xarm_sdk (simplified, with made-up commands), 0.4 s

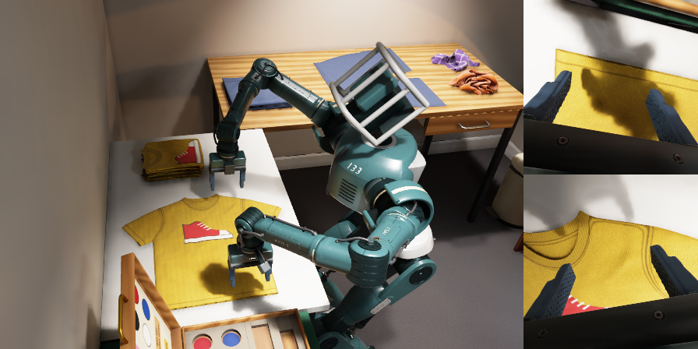R 444 -169 79, 2 1 -100, -100 4 -2, 85. L 457 217 69, -1 2 -100, 100 -4 -1, 84. Base. Camera 670 1024 1100, -22 -75 -63, -97 25 4
right.set_servo_cartesian([443.9, -169.3, 78.8, -178.7, 0.8, -92.2])
right.set_gripper_position(658)
left.set_servo_cartesian([457.0, 216.7, 69.1, -179.2, -0.9, 87.5])
left.set_gripper_position(651)
base.move(0.0, 0.0, 0.0)

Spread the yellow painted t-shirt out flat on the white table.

right.set_servo_cartesian([442.3, -169.1, 50.9, -178.7, 0.8, -92.1])
right.set_gripper_position(383)
left.set_servo_cartesian([456.5, 213.2, 41.6, -179.2, -0.9, 87.5])
left.set_gripper_position(384)
base.move(-0.2, 0.0, 0.0)
